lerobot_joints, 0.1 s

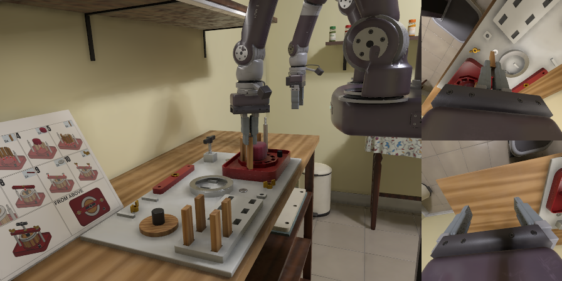R joints 43 23 21 108 0 28 -43, 323 -433 1029, 0 0 -100, 0 100 0, 94. L joints -12 10 37 114 -3 19 -44, 348 131 1013, 1 1 -100, 85 53 2, 11. Torso joints 815. Base. Camera 80 936 1222, 42 -88 -24, -91 -42 -5
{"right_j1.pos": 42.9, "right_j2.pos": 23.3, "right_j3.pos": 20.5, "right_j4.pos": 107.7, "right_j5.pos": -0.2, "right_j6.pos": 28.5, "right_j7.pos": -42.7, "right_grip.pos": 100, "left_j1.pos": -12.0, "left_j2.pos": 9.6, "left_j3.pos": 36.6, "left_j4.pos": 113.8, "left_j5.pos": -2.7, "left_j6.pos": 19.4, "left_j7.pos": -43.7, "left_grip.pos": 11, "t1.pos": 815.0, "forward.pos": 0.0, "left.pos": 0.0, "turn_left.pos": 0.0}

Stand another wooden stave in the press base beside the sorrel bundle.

{"right_j1.pos": 42.9, "right_j2.pos": 23.3, "right_j3.pos": 20.5, "right_j4.pos": 107.7, "right_j5.pos": -0.1, "right_j6.pos": 28.5, "right_j7.pos": -42.8, "right_grip.pos": 100, "left_j1.pos": -21.7, "left_j2.pos": 10.1, "left_j3.pos": 34.9, "left_j4.pos": 112.1, "left_j5.pos": -1.0, "left_j6.pos": 22.5, "left_j7.pos": -27.3, "left_grip.pos": 0, "t1.pos": 815.0, "forward.pos": 0.1, "left.pos": -0.1, "turn_left.pos": 0.0}
